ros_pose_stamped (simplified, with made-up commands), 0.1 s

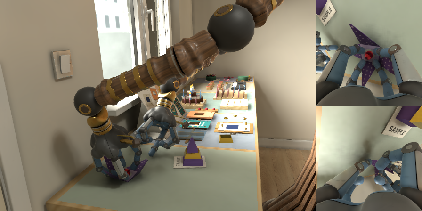R 654 279 24, 17 56 -81, 24 77 59, 15, tips 0 0 179, 34 0 132, 0 34 132, -34 0 132. L 705 433 26, -12 -37 -92, -48 83 -27, 40, tips 0 29 178, 31 0 179, 0 -31 179, -30 -1 178. Base. Camera 355 1177 444, 27 -93 -25, -96 -26 -7
right_pose: {position: {x: 0.6543, y: 0.2795, z: 0.0236}, orientation: {x: 0.140, y: 0.940, z: 0.306, w: 0.045}}
right_gripper: {position: 0.0151}
right_thumb: {thumb_x: 0.0000, thumb_y: -0.0005, thumb_z: 0.1791}
right_index: {index_x: 0.0342, index_y: 0.0001, index_z: 0.1322}
right_middle: {middle_x: 0.0002, middle_y: 0.0342, middle_z: 0.1320}
right_ring: {ring_x: -0.0345, ring_y: 0.0001, ring_z: 0.1319}
left_pose: {position: {x: 0.7053, y: 0.4326, z: 0.0262}, orientation: {x: 0.235, y: -0.952, z: 0.168, w: 0.103}}
left_gripper: {position: 0.0396}
left_thumb: {thumb_x: 0.0000, thumb_y: 0.0285, thumb_z: 0.1777}
left_index: {index_x: 0.0306, index_y: 0.0001, index_z: 0.1789}
left_middle: {middle_x: -0.0001, middle_y: -0.0307, middle_z: 0.1788}
left_ring: {ring_x: -0.0299, ring_y: -0.0010, ring_z: 0.1785}
base: {forward: 0.0000, left: 0.0000, turn_left: 0.000}

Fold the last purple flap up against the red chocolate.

right_pose: {position: {x: 0.6633, y: 0.2811, z: 0.0165}, orientation: {x: 0.128, y: 0.942, z: 0.306, w: 0.041}}
right_gripper: {position: 0.0152}
right_thumb: {thumb_x: 0.0000, thumb_y: -0.0003, thumb_z: 0.1790}
right_index: {index_x: 0.0344, index_y: 0.0003, index_z: 0.1324}
right_middle: {middle_x: 0.0002, middle_y: 0.0347, middle_z: 0.1315}
right_ring: {ring_x: -0.0346, ring_y: 0.0001, ring_z: 0.1318}
left_pose: {position: {x: 0.7052, y: 0.4317, z: 0.0215}, orientation: {x: 0.233, y: -0.952, z: 0.169, w: 0.102}}
left_gripper: {position: 0.0453}
left_thumb: {thumb_x: 0.0000, thumb_y: 0.0337, thumb_z: 0.1801}
left_index: {index_x: 0.0312, index_y: 0.0001, index_z: 0.1790}
left_middle: {middle_x: -0.0001, middle_y: -0.0314, middle_z: 0.1789}
left_ring: {ring_x: -0.0315, ring_y: 0.0013, ring_z: 0.1794}
base: {forward: 0.0001, left: -0.0001, turn_left: 0.000}
